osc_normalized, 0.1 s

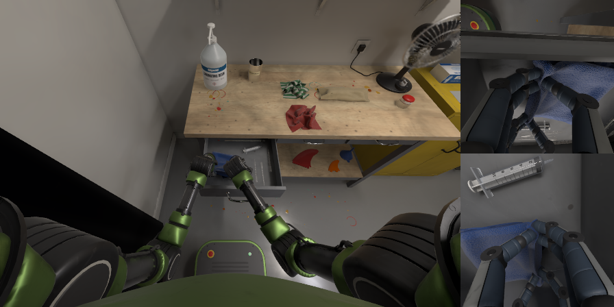R 495 -14 789, 0 8 -100, -98 19 2, 0, tips 0 -10 144, 12 3 147, -12 5 147. L 516 94 789, 5 -8 -100, 100 -6 5, 0, tips 0 15 143, 12 -3 146, -12 -1 147. Base. Head 0 58. Camera 102 0 1645, 53 0 -85, 0 -100 0

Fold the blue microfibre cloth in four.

[0.000, 0.000, 0.018, 0.000, 0.000, 0.000, 1.00, 0.000, 0.000, 0.000, 0.000, 0.000, 0.000, 0.000, 0.000, 0.000, 0.000, 0.000, 0.017, 0.000, 0.000, 0.000, 1.00, 0.000, 0.000, 0.000, 0.000, 0.000, 0.000, 0.000, 0.000, 0.000, 0.000, 0.000, 0.000, 0.000, 0.000]
